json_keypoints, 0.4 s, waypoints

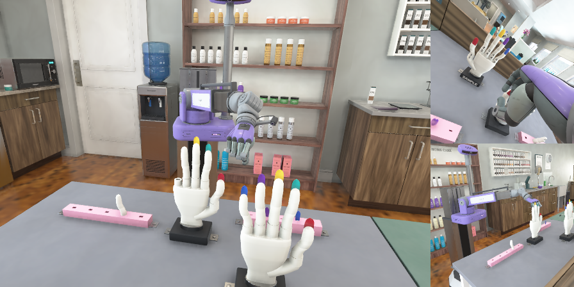R 771 173 1013, 28 -8 -96, 91 -28 29, 1, tips 18 33 104, 19 61 104, 6 37 87, -8 31 78, -18 32 71. Base. Camera 1468 64 1317, -95 3 -32, 2 100 3
{"arm": {"points": [737.6, 183.5, 1127.6, 761.5, 176.5, 1009.7, 780.9, 170.5, 1015.9], "thumb": [17.7, 32.7, 103.6], "index": [18.5, 61.2, 103.9], "middle": [5.9, 36.5, 86.5], "ring": [-8.4, 31.4, 78.2], "little": [-18.2, 32.1, 70.5]}, "base": [0.0, 0.0, 0.000]}

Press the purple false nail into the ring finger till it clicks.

{"arm": {"points": [716.4, 270.6, 999.0, 744.3, 261.6, 882.1, 763.6, 255.6, 889.2], "thumb": [17.8, 32.9, 103.9], "index": [18.3, 61.6, 104.0], "middle": [5.7, 36.7, 86.7], "ring": [-8.4, 31.6, 77.7], "little": [-17.9, 32.3, 71.3]}}
